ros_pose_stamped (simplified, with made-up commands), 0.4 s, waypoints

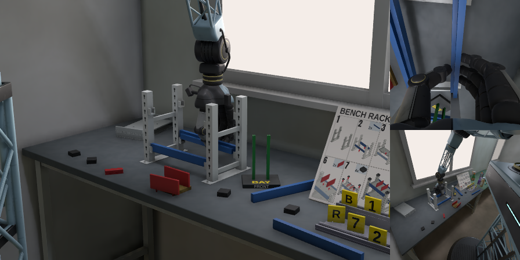R 549 -503 71, 4 0 -100, 83 -55 3, 14, tips 0 -19 175, 30 18 177, 0 18 177, -30 18 177. Camera -1200 -755 604, 95 17 -27, 17 -99 -1
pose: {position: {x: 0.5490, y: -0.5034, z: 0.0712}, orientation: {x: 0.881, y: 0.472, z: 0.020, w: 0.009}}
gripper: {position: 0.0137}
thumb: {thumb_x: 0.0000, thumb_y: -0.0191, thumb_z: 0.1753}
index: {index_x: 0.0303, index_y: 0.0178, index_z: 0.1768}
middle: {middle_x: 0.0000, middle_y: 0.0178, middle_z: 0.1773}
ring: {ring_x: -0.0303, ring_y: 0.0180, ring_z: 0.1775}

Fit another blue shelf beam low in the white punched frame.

pose: {position: {x: 0.5498, y: -0.5027, z: 0.0568}, orientation: {x: 0.881, y: 0.473, z: 0.019, w: 0.009}}
gripper: {position: 0.0000}
thumb: {thumb_x: 0.0000, thumb_y: 0.0024, thumb_z: 0.1659}
index: {index_x: 0.0303, index_y: 0.0065, index_z: 0.1730}
middle: {middle_x: 0.0000, middle_y: 0.0058, middle_z: 0.1727}
ring: {ring_x: -0.0303, ring_y: 0.0057, ring_z: 0.1727}
